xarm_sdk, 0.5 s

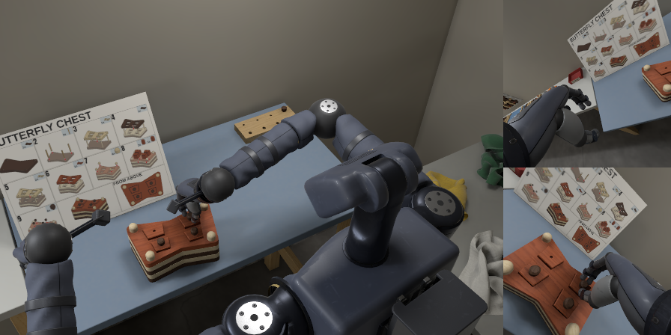R 501 109 108, 3 2 -100, 100 1 3, 14, tips 15 31 124, 24 61 126, 6 60 125, -10 43 56, -22 41 51. L 420 450 252, 0 0 -100, -100 -10 0, 50, tips 15 -14 124, 23 -79 126, 6 -80 125, -10 -41 66, -21 -39 59. Base. Camera -297 500 1147, 57 -42 -71, -58 -81 1
right.set_servo_cartesian([501.4, 108.8, 108.0, 178.5, -0.9, 90.4])
right.set_gripper_position(128)
right.move_thumb(14.6, 30.9, 124.2)
right.move_index(24.0, 61.1, 125.8)
right.move_middle(5.8, 59.6, 124.9)
right.move_ring(-9.7, 43.3, 55.7)
right.move_little(-21.7, 41.4, 50.7)
left.set_servo_cartesian([420.3, 449.9, 251.8, 179.9, 0.0, -84.3])
left.set_gripper_position(442)
left.move_thumb(15.0, -14.4, 124.3)
left.move_index(23.4, -79.0, 125.5)
left.move_middle(5.9, -79.7, 125.0)
left.move_ring(-10.1, -40.7, 65.9)
left.move_little(-21.2, -39.5, 59.1)
base.move(0.0, 0.0, 0.0)

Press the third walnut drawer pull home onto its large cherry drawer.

right.set_servo_cartesian([524.1, 109.5, 119.6, 180.1, -0.2, 90.4])
right.set_gripper_position(261)
right.move_thumb(14.6, 23.8, 124.2)
right.move_index(24.0, 69.6, 125.9)
right.move_middle(5.8, 68.2, 124.9)
right.move_ring(-10.1, 41.1, 62.1)
right.move_little(-21.7, 39.4, 55.6)
left.set_servo_cartesian([420.2, 450.0, 252.1, 180.0, 0.0, -84.4])
left.move_thumb(14.9, -14.7, 124.3)
left.move_index(23.4, -79.2, 125.5)
left.move_middle(5.9, -79.8, 124.9)
left.move_ring(-10.2, -40.7, 65.9)
left.move_little(-20.9, -39.7, 59.2)
